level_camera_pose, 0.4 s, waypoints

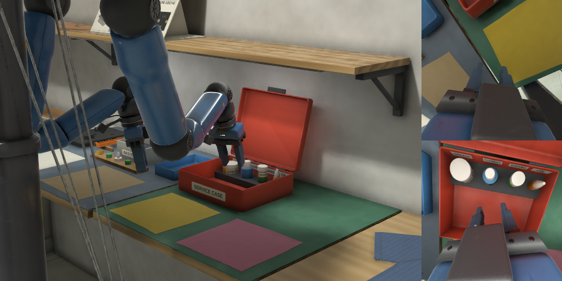R 65 547 1806, 20 94 28, 89 -6 -45, 40. L -199 542 1756, 17 98 4, 4 3 -100, 40. Base. Camera 1425, 0 26 97, 100 0 0
R516637701520594528589494455040 L450636689517598504504503400040 B500500500

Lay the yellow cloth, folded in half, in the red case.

R504637682509598520600492497040 L452639685511599501471504404040
